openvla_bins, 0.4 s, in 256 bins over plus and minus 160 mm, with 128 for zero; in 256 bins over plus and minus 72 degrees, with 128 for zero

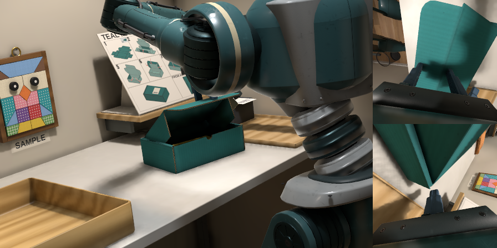R 41 -13 1861, -68 74 2, -62 -56 -55, 0. L 54 -76 1642, 24 97 7, -55 8 83, 60. Base. Camera 1273, -12 -97 -23

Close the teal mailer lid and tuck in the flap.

120 142 115 127 128 128 1 128 128 128 128 128 128 139 128 128 128
